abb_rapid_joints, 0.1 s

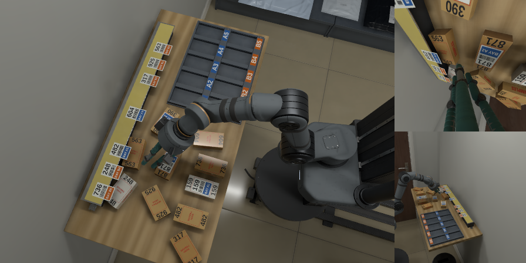R joints -15 15 14 103 27 37 24, 702 135 27, 55 32 -77, -67 -39 -63, 26. Torso joints 606. Camera 516 374 1028, 3 -34 -94, -99 -10 0
MoveAbsJ [-14.9,14.8,14.4,103.4,27.2,37.4,24.1], vmax, fine, tool0;
g_MoveTo 26.4;
Set_torso [606.3];

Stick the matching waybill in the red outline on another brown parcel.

MoveAbsJ [-21.2,20.1,14.0,105.6,25.7,27.9,37.6], vmax, fine, tool0;
